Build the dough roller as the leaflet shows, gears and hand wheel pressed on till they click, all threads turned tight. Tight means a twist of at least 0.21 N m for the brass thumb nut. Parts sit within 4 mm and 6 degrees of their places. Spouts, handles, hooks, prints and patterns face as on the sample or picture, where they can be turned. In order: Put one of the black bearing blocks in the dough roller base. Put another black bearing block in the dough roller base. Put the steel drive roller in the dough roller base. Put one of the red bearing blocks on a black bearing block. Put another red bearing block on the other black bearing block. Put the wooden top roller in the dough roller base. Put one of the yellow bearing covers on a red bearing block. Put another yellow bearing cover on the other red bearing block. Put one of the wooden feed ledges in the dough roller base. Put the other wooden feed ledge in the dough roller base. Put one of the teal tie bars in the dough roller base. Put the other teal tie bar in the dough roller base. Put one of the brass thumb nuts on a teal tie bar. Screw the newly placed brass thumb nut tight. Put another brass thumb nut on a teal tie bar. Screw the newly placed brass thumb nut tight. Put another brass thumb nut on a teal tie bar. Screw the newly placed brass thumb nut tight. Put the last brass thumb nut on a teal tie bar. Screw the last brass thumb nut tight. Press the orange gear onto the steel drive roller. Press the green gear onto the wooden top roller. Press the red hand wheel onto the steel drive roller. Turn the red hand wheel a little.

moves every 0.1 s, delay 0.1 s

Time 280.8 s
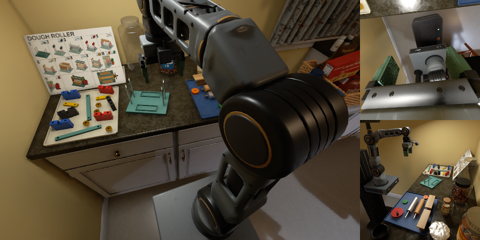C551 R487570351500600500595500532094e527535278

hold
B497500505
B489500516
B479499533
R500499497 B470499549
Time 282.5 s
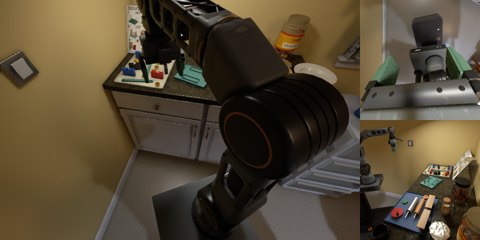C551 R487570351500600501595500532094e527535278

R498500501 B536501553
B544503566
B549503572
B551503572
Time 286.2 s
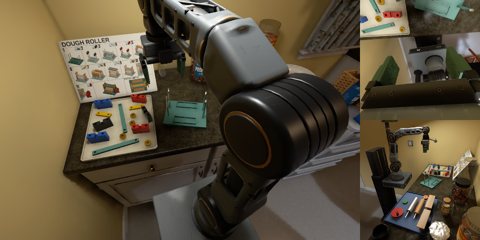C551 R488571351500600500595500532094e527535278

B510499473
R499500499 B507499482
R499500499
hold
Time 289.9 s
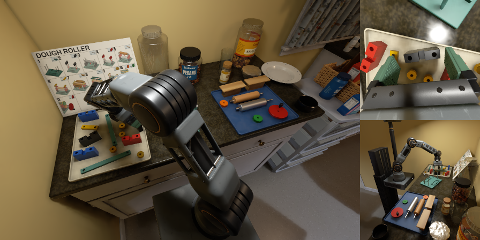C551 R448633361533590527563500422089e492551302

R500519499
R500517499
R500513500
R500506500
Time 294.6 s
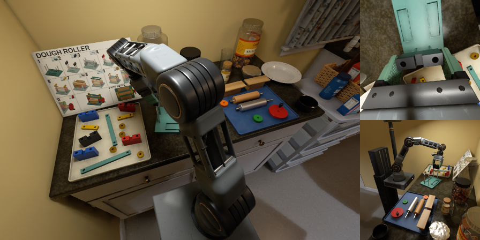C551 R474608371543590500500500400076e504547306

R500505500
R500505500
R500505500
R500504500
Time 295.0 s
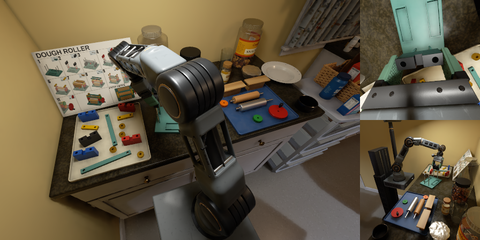C551 R474611371542591500500500400076e504547306

R500503500
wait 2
R501502500
R501501501
R501501500
R501501499
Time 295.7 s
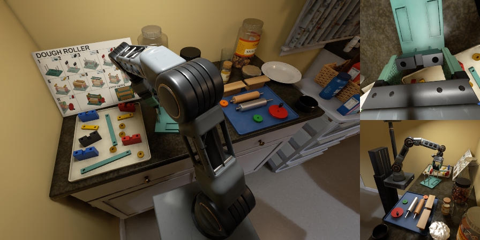C551 R474611371542591500500500400076e504547306

R500500499
R498499499
R498499501
hold
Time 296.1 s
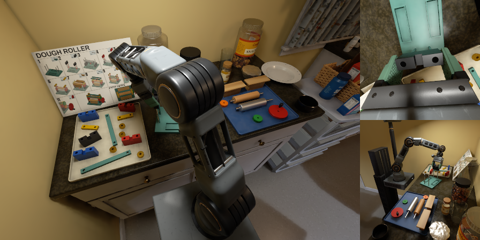C551 R474611370542591500500500400076e504547306

R499500502
R500500502
R501500501
hold
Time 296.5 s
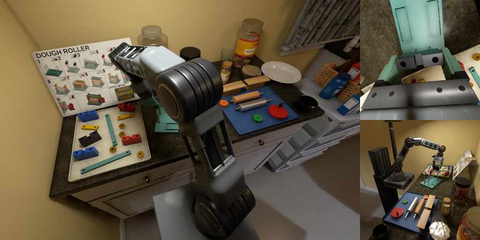C551 R474611371543590499499500400076e504547307

R501501500
R500502500
hold
hold
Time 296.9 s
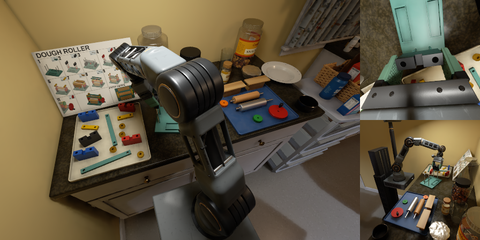C551 R474612371542591500500500400076e504547306

hold
R500506500
R500515500
R500525500
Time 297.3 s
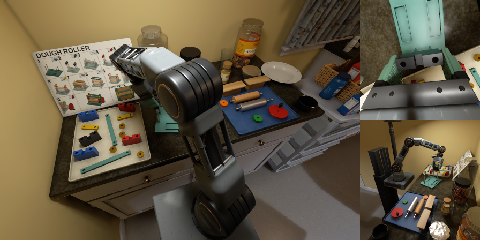C551 R474614371542591500500500400076e504547307

R500531499
R500534499
R500534500
R500530500
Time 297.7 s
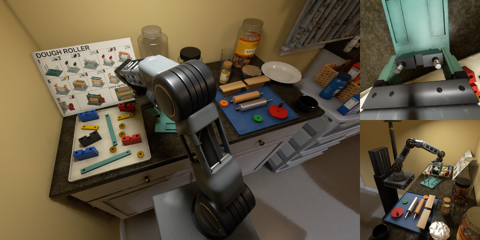C551 R474627371543590500500500400076e502550309

R501525500
R501519500
R501514500
R501508500
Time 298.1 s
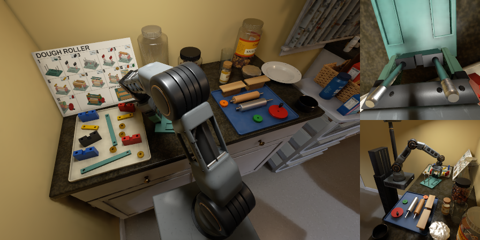C551 R474638371543590500499500400076e499553312

hold
hold
R501501500500500500510
R501501500500500500509
hold
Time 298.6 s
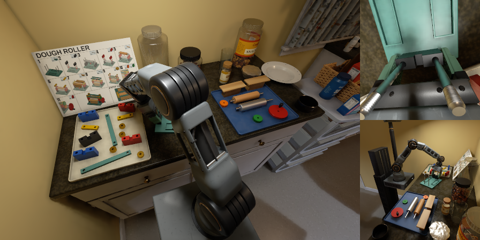C551 R474639371543590500499500400076e499553313

hold
R501500500
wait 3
R501492500
R501482500
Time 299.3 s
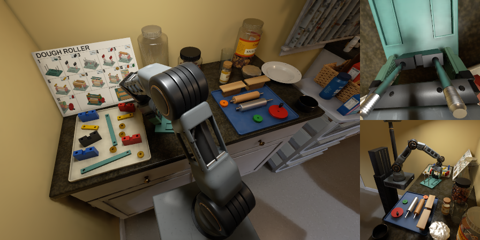C551 R475639371543590500499500400085e499553313

R501468500
R501457500
R500449501
R499449500500499500500
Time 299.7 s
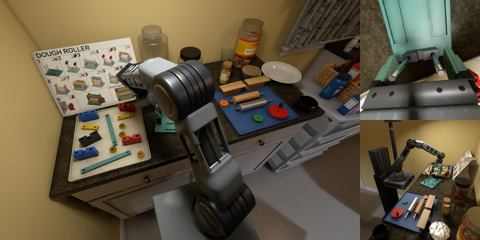C551 R475627371543590500499500400085e502550309

R493458497499494500500
R487471495499488500509
R483486493500484500500
R481496492500482500500
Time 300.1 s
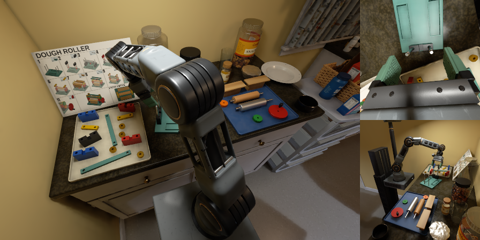C551 R472609370542591503508500400085e504546305

R480500492500482500500
R479500492500482500500
R479500492500481500500
R479500491500481500500
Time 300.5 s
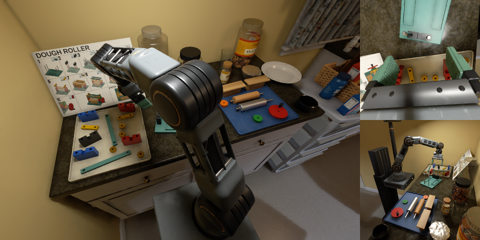C551 R463608366540590515535500406094e502545301

R479500491500481500500
R479500491500481500500
R479500492500482500500
R479500492500482501500
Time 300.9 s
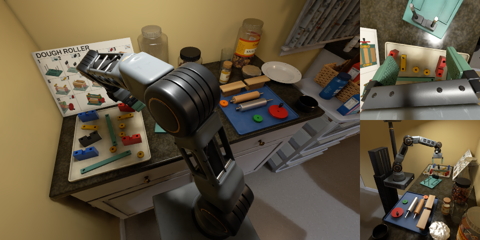C551 R454607362535590526560500420094e501545297

R479500491500481501500
R479500491500481500500
R479500491500482500500
R478501491500482500500
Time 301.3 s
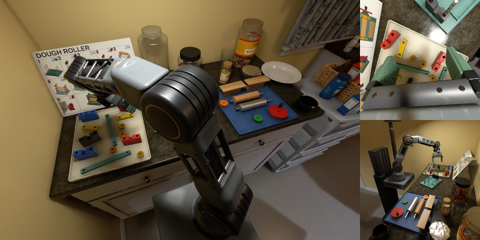C551 R445607358526590534580500440094e500544295

R479500491500481500500
R479500491500481500500
R478500491500482501500
R478500490499482501500
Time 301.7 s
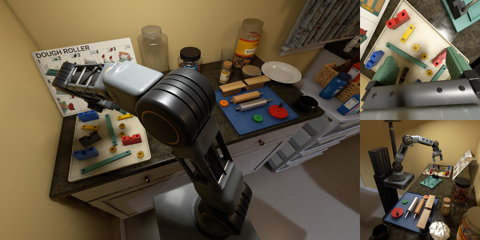C551 R436608355516590540593500464094e498544292

R478500490499481500500
R479501491500481500500
R479504491500482501500
R478507490500482501500
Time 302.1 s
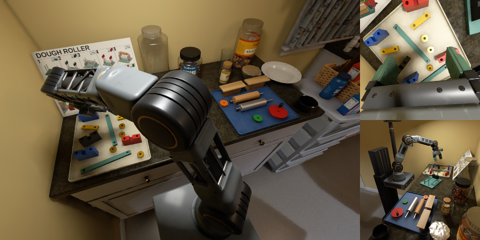C551 R426608350504591542600500492094e497544291

R478511490500481500500
R478515490500481500500
R479520490500481500500
R479522490500482500500
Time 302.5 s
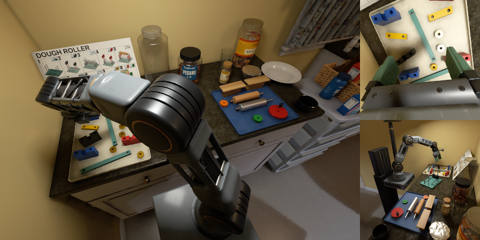C551 R417612346492590542598500519094e494546290

R479523489500482501500
R479523489500482501500
R481522490500483500500
R484520492500486500500
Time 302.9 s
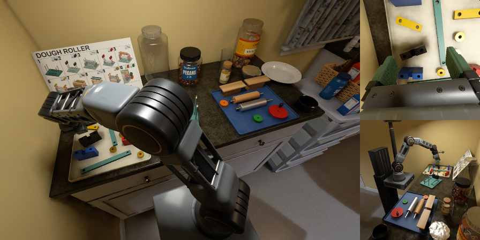C551 R408622341481590538589500545094e490548291

R490517495499491500500
R496514498499496500500
R499508500
R500503500500500501500
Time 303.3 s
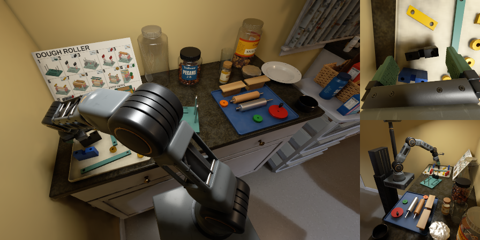C551 R403630339476591534582500558094e486551292

hold
hold
R501505500500500500495
R501511500
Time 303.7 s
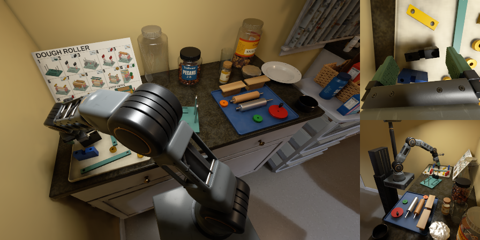C551 R403631339475590534582501558094e486551292

R501519501
R501523501
R501520500
R501514500
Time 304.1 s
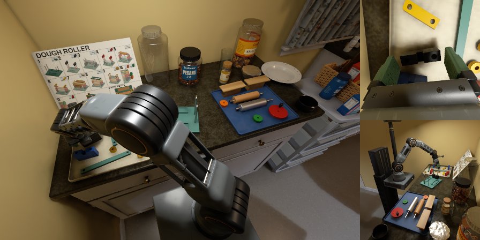C551 R403638339475590534581500558089e484553293

R501507500
hold
hold
R500499500500499500460
R500500500500499500460
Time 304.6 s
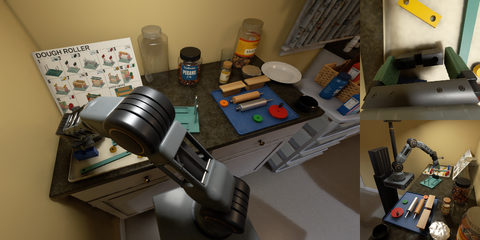C551 R403642339475590534581500558089e483554294

R500500500500500500460
R500500500500500500460
R500500500500500500460
R500500500500500500490
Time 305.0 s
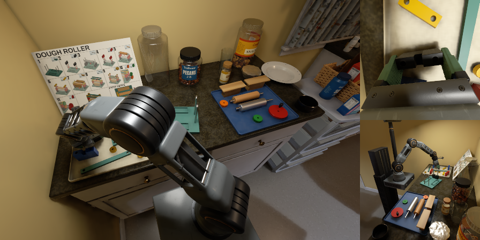C551 R403642339475590534581500559076e483554294

R500500500500500500490
R500500500500500500490
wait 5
R501493500
R503484501
R512474504500497500500
R521468506500495500500
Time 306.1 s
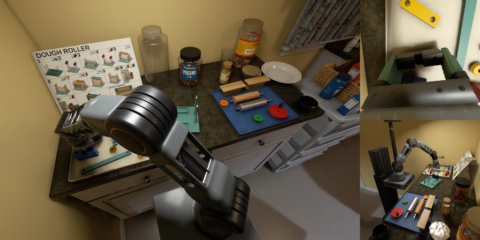C551 R404639339475590534581500559076e484553293

R530464508500493500500
R534462509500492500500
R537462511500492499500
R538464511500492499500
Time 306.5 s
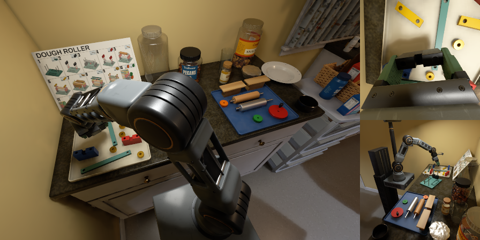C551 R415624342471590532575501566076e498544291

R540467511500491500500
R543471512500490500500
R546478513500489500500
R548485514500488499500
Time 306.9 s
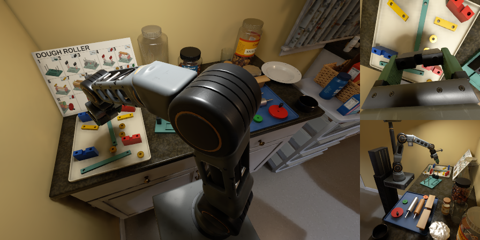C551 R433610347467590528565501576076e513538286

R550491514500488499500
R551495514500488500500
R552496515500488500500
R551496515500488499500
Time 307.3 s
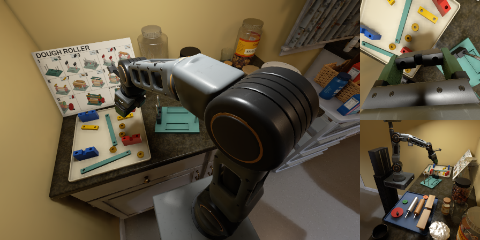C551 R454605353463590521550501586076e524536280

R551497514500488499500
R552497514500488500500
R552497514500488500500
R552496515500488499500
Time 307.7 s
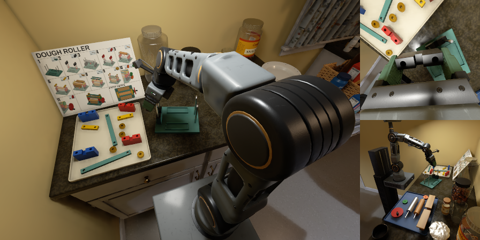C551 R476603359459590514534500594076e528535277

R552497515500488499500
R552497515500488499500
R551497514500488499500
R549497514500489499500
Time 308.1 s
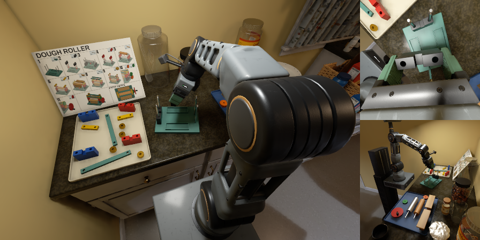C551 R498602365457590507516500599076e529535281

R543500512500491500500
R533504509500493500500
R519509506500495499500
R508512503
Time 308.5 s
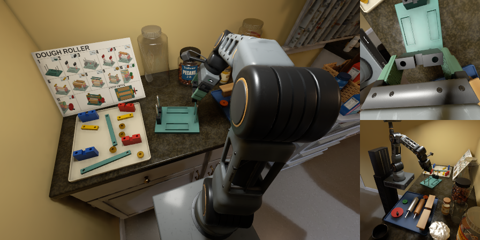C551 R516601370457590501502499600076e531536288

R503509501
hold
hold
hold
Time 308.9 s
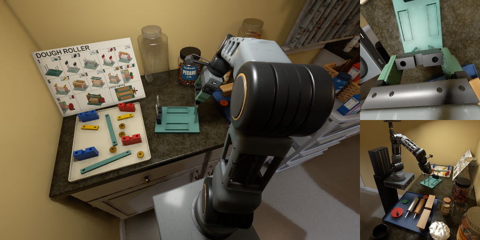C551 R518605371458591501500500600076e531537290

hold
R500502500
R499504499499500500500
R499506499
R500506500
R500505500
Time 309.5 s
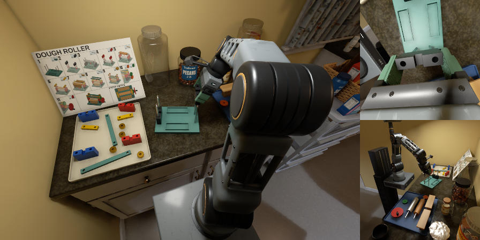C551 R518606370458591500500500600076e531537290

R500505500
R500506500
R500506500
R500505500
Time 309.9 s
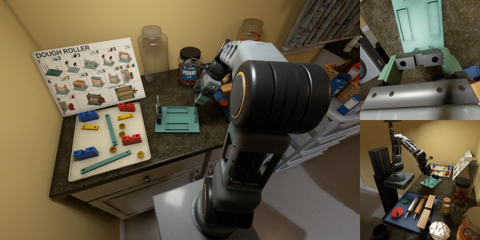C551 R518609371458591500500500600076e531537291

R500505500
R500505500
R500504500
R500502500
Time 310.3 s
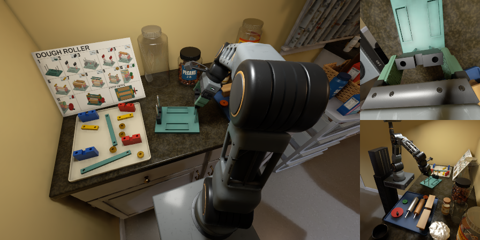C551 R518611370458591500500501600076e531537292

hold
hold
R500507500
R500515500
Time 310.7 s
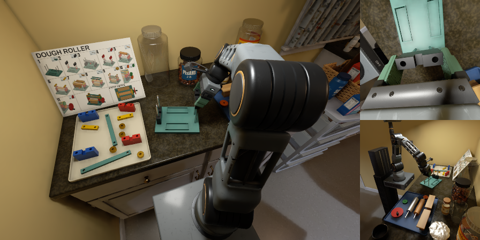C551 R518612371458591500500500600076e531537292

R500525500
R501531500
R501534499
R500534499
